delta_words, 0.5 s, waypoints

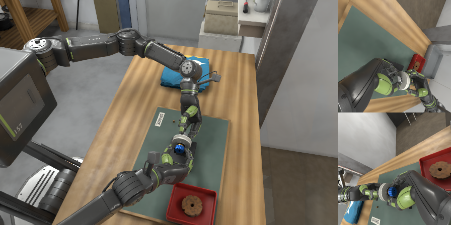R 34 649 433, 13 28 95, 91 35 -23, 28, tips 14 26 124, 24 69 125, 6 69 125, -9 40 63, -21 39 57. L 55 647 496, -44 12 -89, -47 -88 12, 15, tips 16 -32 123, 24 -62 125, 6 -62 124, -10 -43 56, -22 -42 51. Base. Camera 742, 1 74 67, 100 -1 0

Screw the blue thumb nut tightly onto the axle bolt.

R left 1 away 1 tipnear 6 tipright 26 close 8t501505500i500498500m500496500r499501504l500500502 L right 2 down 1 near 1 tipaway 7 tipleft 25 close 15t501484495i498509497m500508497r500500500l501500500 B500500500
